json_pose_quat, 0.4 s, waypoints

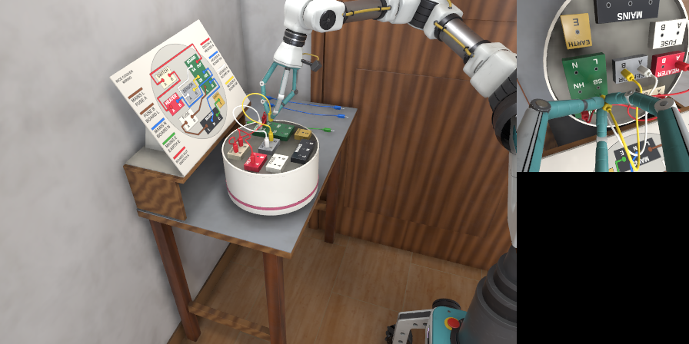R 684 -213 961, 24 25 -94, 61 71 35, 4, tips 0 -4 197, 10 4 198, -10 4 199. Base. Camera 351 764 1553, 29 -73 -61, -94 -32 -7
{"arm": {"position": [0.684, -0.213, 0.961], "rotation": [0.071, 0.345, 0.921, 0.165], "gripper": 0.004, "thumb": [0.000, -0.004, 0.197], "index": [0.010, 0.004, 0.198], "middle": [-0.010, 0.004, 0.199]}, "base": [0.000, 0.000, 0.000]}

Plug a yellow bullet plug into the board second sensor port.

{"arm": {"position": [0.684, -0.212, 0.957], "rotation": [0.071, 0.344, 0.921, 0.165], "gripper": 0.000, "thumb": [0.000, 0.003, 0.194], "index": [-0.006, -0.003, 0.192], "middle": [0.007, -0.003, 0.192]}}
